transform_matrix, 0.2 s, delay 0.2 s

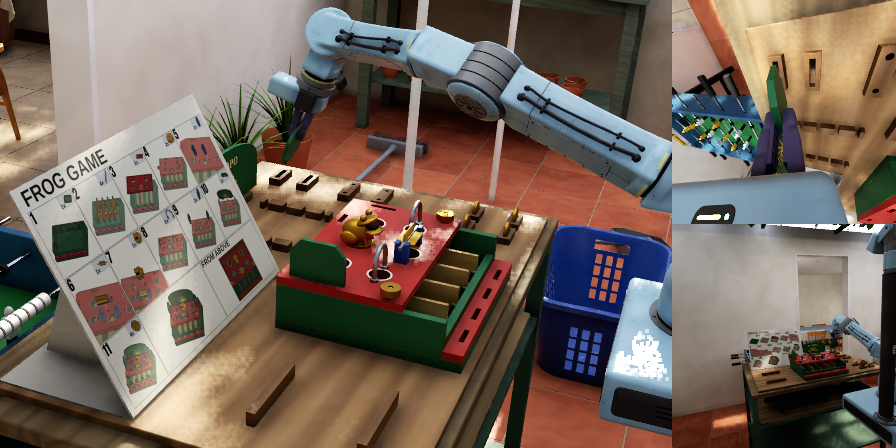R 801 -150 119, 29 0 -96, -95 -6 -29, 6. Camera 147 1438 730, 31 -85 -42, -93 -36 5
matrix: 0.056 -0.955 0.291 0.801 -0.998 -0.060 -0.004 -0.150 0.022 -0.291 -0.957 0.119; gripper: 0.006

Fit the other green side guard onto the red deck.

matrix: 0.462 -0.862 0.211 0.732 -0.882 -0.472 0.003 -0.093 0.097 -0.187 -0.977 0.147; gripper: 0.005
